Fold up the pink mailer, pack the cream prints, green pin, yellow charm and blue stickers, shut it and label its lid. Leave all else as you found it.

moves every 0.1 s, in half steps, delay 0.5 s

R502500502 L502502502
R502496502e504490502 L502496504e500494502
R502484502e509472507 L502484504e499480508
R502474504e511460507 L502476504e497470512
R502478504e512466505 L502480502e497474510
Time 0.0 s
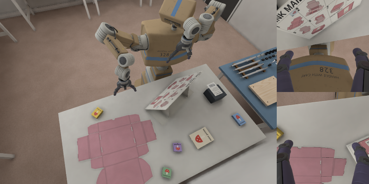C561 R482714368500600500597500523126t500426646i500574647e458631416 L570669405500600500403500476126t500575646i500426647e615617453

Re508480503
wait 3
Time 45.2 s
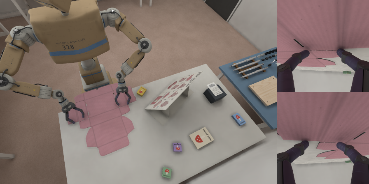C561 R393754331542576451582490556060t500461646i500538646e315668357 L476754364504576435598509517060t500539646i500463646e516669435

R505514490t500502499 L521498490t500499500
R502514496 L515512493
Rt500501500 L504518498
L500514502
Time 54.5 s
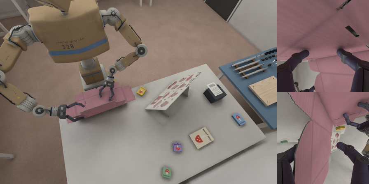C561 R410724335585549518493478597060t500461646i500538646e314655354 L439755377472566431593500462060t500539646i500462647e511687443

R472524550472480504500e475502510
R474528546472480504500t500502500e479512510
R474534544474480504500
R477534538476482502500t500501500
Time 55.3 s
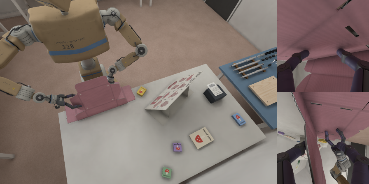C561 R399730356578560517465520591059t500462646i500538646e301653358 L439755377472566431593500462060t500539646i500462647e511687443

hold
hold
R509488489510508499500
R516476475518514497500t500501499 Li500500499
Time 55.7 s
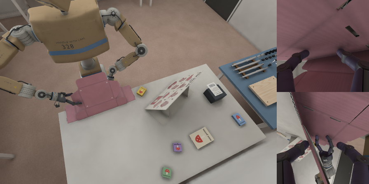C561 R395736362575564516454532583059t500462646i500538646e299656360 L439755377472566431593500462060t500539646i500462647e511687443

R521470466524518498500
R523470462526520498500
R525472458528520496500 Lt500501500
R526478456528518496500 Lt500501500i500500501
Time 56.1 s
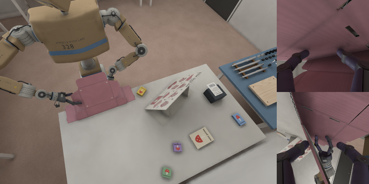C561 R395736362575564516454532583059t500462646i500538646e299656360 L439755377472566431593500462060t500539646i500462647e511687443

R528482454528518496500t500500501
R528488452528520496500
R526492452528518498500 Li500500501
R524496454528518498500
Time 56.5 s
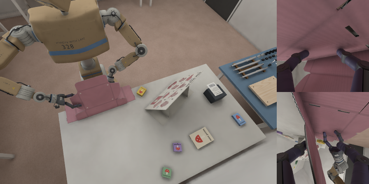C561 R399729355578560517466518592059t500462646i500538646e300655359 L439755377472566430593500462060t500538646i500462646e511687443

R522500458528518498500 Li500500501
R520504457530518498500
R513508459528520498500t500500499
R503512458526524500500 Li500500501
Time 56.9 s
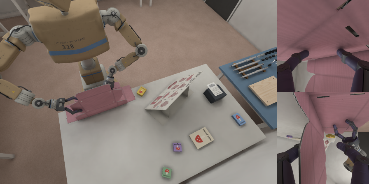C561 R405725345582554518480498598060t500462646i500538646e305657357 L439755377472566431593500462060t500539646i500462646e511687443

R497514458524524502500
R495514457524524500500 Lt500500501
R480514452522524500500
R460514449520524500500
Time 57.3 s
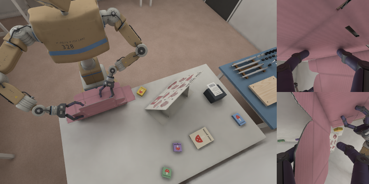C561 R410724335585549519492476597060t500462647i500538646e312661356 L439755377471566431593500462060t500539646i500462646e511687443

R454514452518522499500 Li500500501
R459512461514516499500
R476510478508510499500
R493504493502504500500
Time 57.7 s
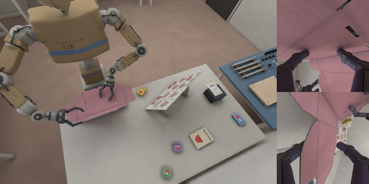C561 R410727325588545513509457590060t500462646i500538646e315666356 L439755377471566431592500462060t500539646i500462646e511687443

hold
hold
hold
hold
